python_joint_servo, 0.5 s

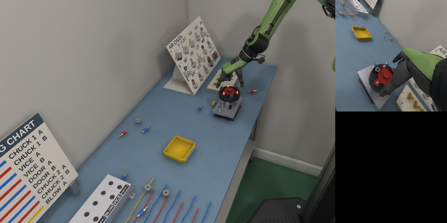R joints -53 86 118 -28 88, 341 -387 157, 1 2 -100, 100 -3 1, 67, tips 17 -8 124, 15 104 124, 6 43 74, -10 41 66. Torso joints 903. Base. Camera 613 637 898, 2 -76 -65, -100 4 -7
arm.servo_j([-0.919, 1.497, 2.058, -0.492, 1.529])
arm.gripper.move(0.067)
arm.move_thumb(0.017, -0.008, 0.124)
arm.move_index(0.015, 0.104, 0.124)
arm.move_middle(0.006, 0.043, 0.074)
arm.move_ring(-0.010, 0.041, 0.066)
torso.move(0.903)
base.move(0.000, 0.000, 0.000)

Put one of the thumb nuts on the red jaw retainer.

arm.servo_j([-0.914, 1.505, 2.096, -0.566, 1.533])
arm.gripper.move(0.057)
arm.move_thumb(0.015, -0.001, 0.124)
arm.move_index(0.015, 0.093, 0.125)
arm.move_middle(0.007, 0.043, 0.074)
